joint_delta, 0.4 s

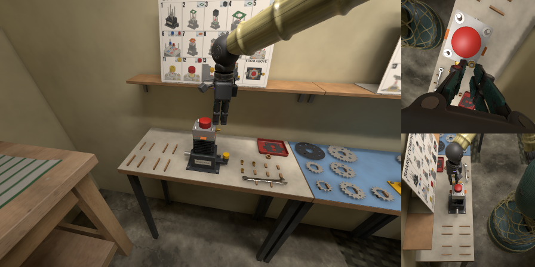R joints 155 17 35 106 -30 -64 134, 655 -61 222, 0 1 -100, 100 -3 0, 19. Torso joints 443. Camera 138 2 509, 82 2 -57, 2 -100 0

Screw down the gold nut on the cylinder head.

R419563607475394434107500
